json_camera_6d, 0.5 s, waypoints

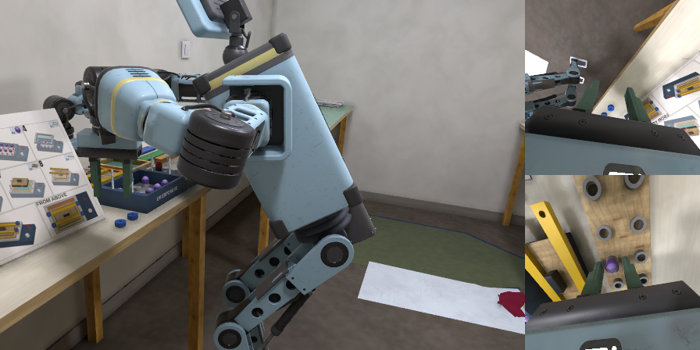R -596 6 1293, -5 95 30, -95 -15 29, 33. L -301 32 857, -7 95 30, -100 -5 -7, 47. Base. Camera 1250, 6 -95 -29
{"right": {"position": [-0.596, 0.006, 1.293], "rotation": [-0.322, 0.268, -0.908, -0.945, -0.146, 0.292], "gripper": 0.033}, "left": {"position": [-0.301, 0.032, 0.857], "rotation": [0.051, 0.303, -0.952, -0.997, -0.047, -0.068], "gripper": 0.047}, "base": [0.000, 0.000, 0.000]}

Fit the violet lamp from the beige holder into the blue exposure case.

{"right": {"position": [-0.596, -0.003, 1.290], "rotation": [-0.322, 0.268, -0.908, -0.945, -0.147, 0.292], "gripper": 0.014}, "left": {"position": [-0.301, 0.031, 0.857], "rotation": [0.042, 0.300, -0.953, -0.997, -0.049, -0.059], "gripper": 0.047}, "base": [0.000, 0.000, 0.000]}
